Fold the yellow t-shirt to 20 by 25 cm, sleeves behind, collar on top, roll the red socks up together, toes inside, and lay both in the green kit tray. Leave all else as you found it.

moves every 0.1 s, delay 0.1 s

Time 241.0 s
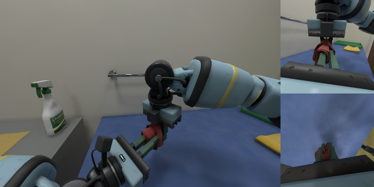C518 R517564322510599507567499426011e584524295 L510553315573488567568517429011e395543271 E492518

hold
hold
hold
hold
L500501500500500500506
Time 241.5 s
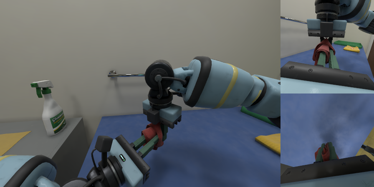C518 R517564322510599507567499426011e584524295 L511553315573488567568517429011e395543271 E492518

L500503500
L500504500
L500504500
L499503500
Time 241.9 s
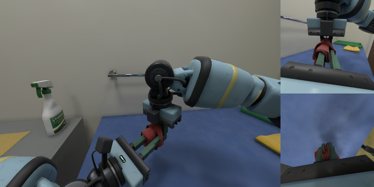C518 R517564322510599507567499426011e584524295 L511554315573487567568517429017e395544271 E492518

L499503499
L498503499
L498502499
L498502498e499497499
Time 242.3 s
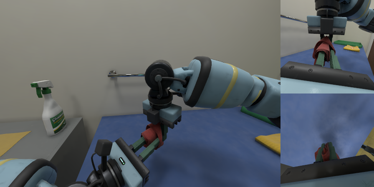C518 R517564322510599507567499426011e584524295 L510556315573488567568517429017e395545271 E492518

L498502498
L498501498
L498501499
hold
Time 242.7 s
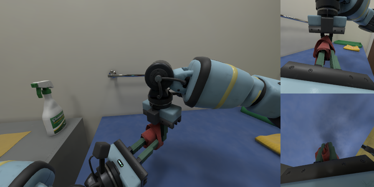C518 R517564322510599507567499426011e584524295 L509557314573487567568517429017e394545271 E492518

L499501500
hold
hold
hold
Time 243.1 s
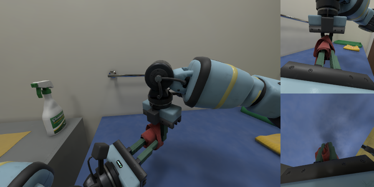C518 R517564322510599507567499426011e584524295 L509557314573487567568517429017e394545271 E492518

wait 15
L499500499
L498501498
L497502497
L496502496
L495502496
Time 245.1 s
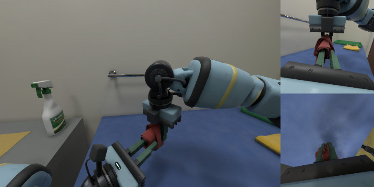C518 R517564322510599507567499426011e584524295 L508557313573488567568517429017e393545270 E492518

L495502496
L495501495
L495501495
L495501495
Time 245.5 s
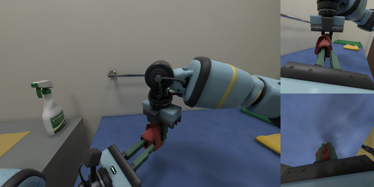C518 R517564322510599507567499426011e584524295 L506558311573488567568517429017e391546269 E492518

L495501496
L495501496
L496501496
L497500497
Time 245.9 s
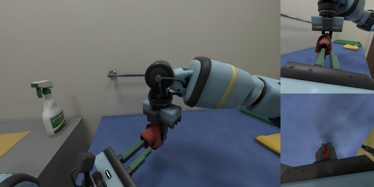C518 R517564322510599507567499426011e584524295 L504558309573488567568517429017e389547267 E492518

L497500498
hold
hold
hold
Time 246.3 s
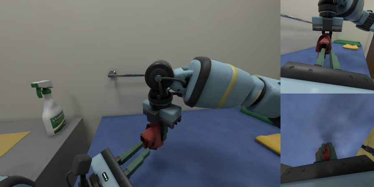C518 R517564322510599507567499426011e584524295 L503558308573488567568517429017e388547266 E492518

L500500500
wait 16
B500498500
B500496500
B500494500
B500492500
B500489500
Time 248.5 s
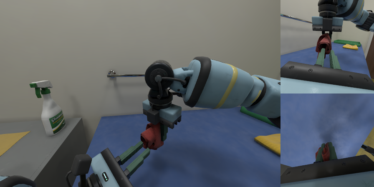C518 R517564322510599507567499426011e584524295 L503558308573488567568517429017e388547266 E492518

B500487500
B500485500
B500483500
B500481500
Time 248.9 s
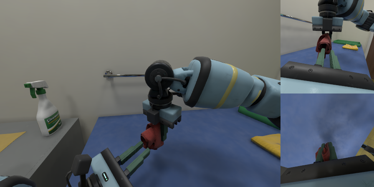C518 R517564322510599507567499426011e584524295 L503558308573488567568517429017e388547266 E492518

B500479500
B501477500
B501476500
B500474500
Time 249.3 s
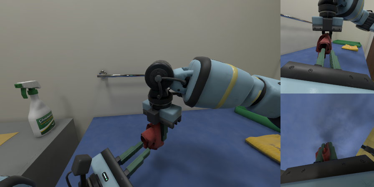C518 R517564322510599507567499426011e584524295 L503558308573487567568517429017e388547266 E492518

B500472500
B500470500
B500469500
B500467500
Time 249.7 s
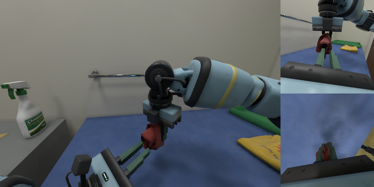C518 R517564322510599507567499426011e584524295 L503558308573488567568517429017e388547266 E492518

B500466500
B500465500
B501464500
B501462500
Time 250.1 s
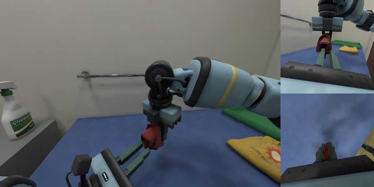C518 R517564322510599507567499426011e584524295 L503558308573488567568517429017e388547266 E492518

B500462500
B500461500
B500460500
B500460500
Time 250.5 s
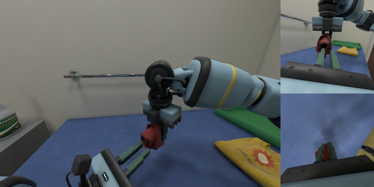C518 R517564322510599507567499426011e584524295 L503558308573488567568517429017e388547266 E492518

B500460500
B501460499
B501459499
B500458500
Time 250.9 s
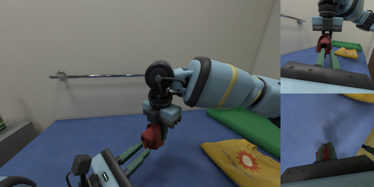C518 R517564322510599507567499426011e584524295 L503558308573487567568517429017e388547266 E492518

B500459500
B500459500
B500460500
B501460500
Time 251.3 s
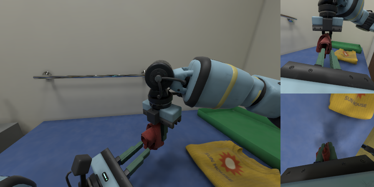C518 R517564322510599507567499426011e584524295 L503558308573487567568517429017e388547266 E492518

B501461500
B500462500
B500462500
B500463500
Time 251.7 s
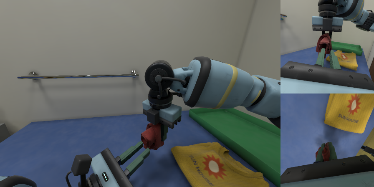C518 R517564322510599507567499426011e584524295 L503558308573488567568517429017e388547266 E492518

B500464500
B500465500
B501467500
B501468500
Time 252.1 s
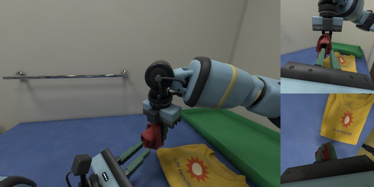C518 R517564322510599507567499426011e584524295 L503558308573488567568517429017e388547266 E492518

B500470500
B500471500
B500473500
B500475500
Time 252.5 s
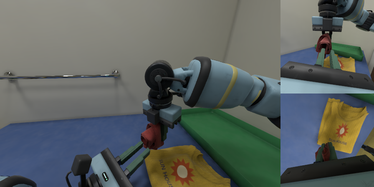C518 R517564322510599507567499426011e584524295 L503558308573488567568517429017e388547266 E492518

B500477500
B500478500
B500480500
B500482500
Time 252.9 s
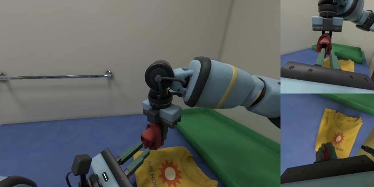C518 R517564322510599507567499426011e584524295 L503558308573488567568517429017e388547266 E492518

B501484500
B501486500
B500489500
B500491500
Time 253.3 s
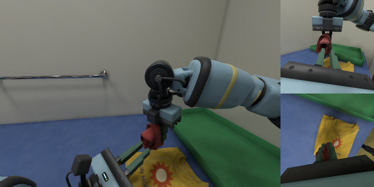C518 R517564322510599507567499426011e584524295 L503558308573488567568517429017e387547266 E492518

B500493500
B500495500
hold
hold
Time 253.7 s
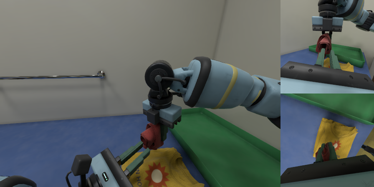C518 R517564322510599507567499426011e584524295 L503558308573488567568517429017e387547266 E492518

hold
hold
hold
hold
hold
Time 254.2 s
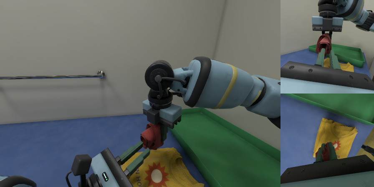C518 R517564322510599507567499426011e584524295 L503558308573488567568517429017e388547266 E492518

R502500502500501500500 L497499500497498502500
R505499504501502501500 L495497500493497504503
R507498505501502501500 L494496499491496506500
R507498505501502501500 L493496499491496506500
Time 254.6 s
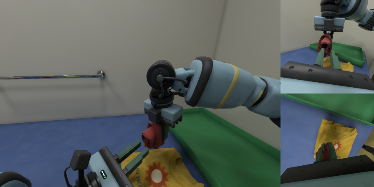C518 R519564323509599508566500425011e585524295 L501558308572495569569515430020e387543265 E492518

R508499506501503501500 L493496500491496506500
R509499507502504501500 L492496501491495506503
R510499508502504501500 L492497500490495507500
R510498508502504501500 L492497500490495507500e502471490
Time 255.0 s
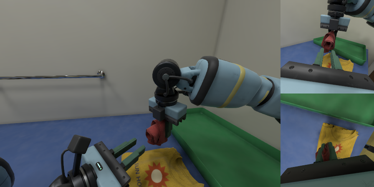C518 R522564326508599509562502422011e588524294 L498556308567510574573512433023e387530263 E492518

R511498509501504501500 L491497501490495507500e500478490
R511499509502504501500 L491497501489495507504e499481490
R512499510502504501500 L491497501489495507500e499481490
R513498510502505501500 L490497501489495507500e501484491
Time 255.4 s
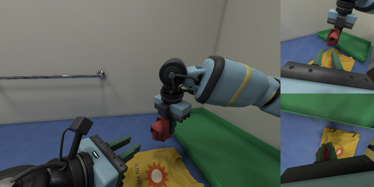C518 R527563330507599511558505418011e591524293 L494555308559529575576510436027e388520258 E492518

R513499511502505502500 L490498501489495507500e501486492
R513500512502505502500 L489499500489495507504e502486492
R515500512502505501500 L489499500489494506500e504490495
R515499512503505501500 L489499501488492505503e503493498
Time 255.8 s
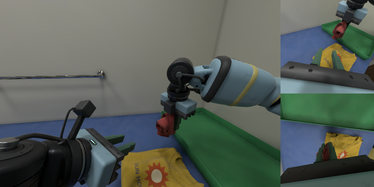C518 R533563335506599513551508415011e595525292 L490554309550546573580508441031e388514255 E492518

R515499513503505502500 L489500501487491505500e503496501
R515499513502505502500 L488499502488491504500e503500503
R515500514502506502500 L488500502488491503500e502504505
R515500514503506502500 L487500502488490503505e503505506
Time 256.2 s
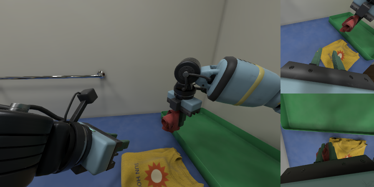C518 R539563340505599516544513411010e599526291 L485554309538562569587503450034e389512255 E492518

R516501514503505502500 L487500503488490503500e504506507
R516500514503504502500 L487500503487490503500e505506508
R515501515503503502500 L487500503487490503500e507507510
R516502515503503502500 L487499503488491504505e507507510
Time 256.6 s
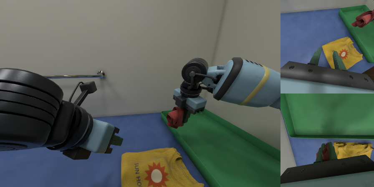C518 R546563346503598520538518409010e602528289 L479553310525575561593498464039e390515257 E492518

R516503515503504502500 L487500503488491504500e507509511
R515504515503504503500 L487500503488490503503e508509511
R515505515503503503500 L487500503488490503500e508509511
R516505515503503502500 L486500503488490503500e508509510
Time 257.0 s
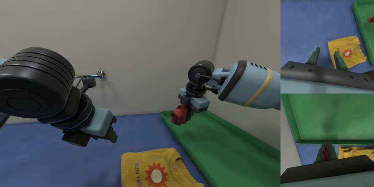C518 R553564353501597524532523408010e605529288 L473553311513586549597497478047e393518262 E492518

R515505515503503502500 L487501503488491503500e509504508
R515506515502503502500 L487501503488491503504
R515506515503503502500 L486500503490490502500
R515508515503503502500 L487501503492489501500
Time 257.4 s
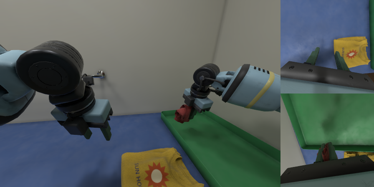C518 R559567360499596528527527408010e608532287 L468553313504594534600499492051e396520265 E492518

R514508514502503502500 L487501504494488500500
R513507514502503503500 L488501504495487499503
R512507514503503502500 L488501504495487498500
R513507513503503502500 L487502504495488498500
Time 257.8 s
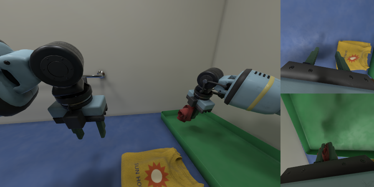C518 R565570366497595531522531408010e609534287 L462554314500597525599498510054e397520265 E492518

R512507512502503502500 L487502505495489499500
R511506512502502502500 L488502505495489499503
R510507512502502501500 L489502504496489499500
R510506511502502501500 L489503504496489498500
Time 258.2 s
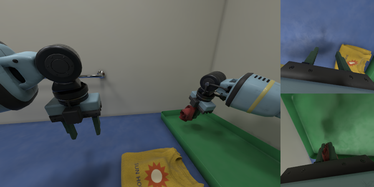C518 R570573371495594534518534408010e610537287 L457555316498598517596497527057e396521265 E492518

R509505510502502502500 L489503504496489498500
R508505509502502502500 L489503505496490499503e498499498
R507505507 L489502505496490499500
R506504506501501501500 L490502504497491499500
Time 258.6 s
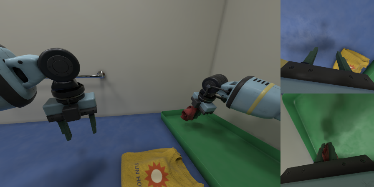C518 R574576375495593536515537408010e610538287 L452556318499599511591497542060e395522265 E492518

R503502504 L494502502498495499500
hold
L500499500
R500500500
hold
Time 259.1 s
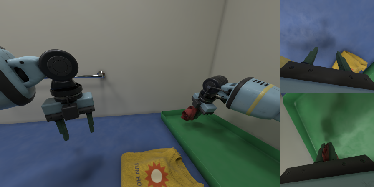C518 R575576376494593537514537408010e610539287 L450556319499600509588497548060e395523265 E492518

L500500500
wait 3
R500501498499500500500
R500502496497500499500
R501502496495500499500
R501502496494500499500
